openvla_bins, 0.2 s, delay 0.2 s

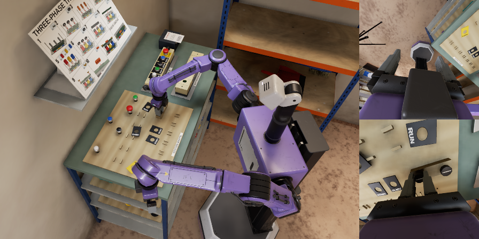R -108 -44 1698, -3 59 80, 44 -72 54, 23. L -104 276 1129, -3 59 81, -18 -80 58, 94. Base. Camera 1397, 3 -59 -81

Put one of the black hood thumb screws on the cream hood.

138 103 115 128 128 128 33 128 128 128 128 128 128 255 128 128 128
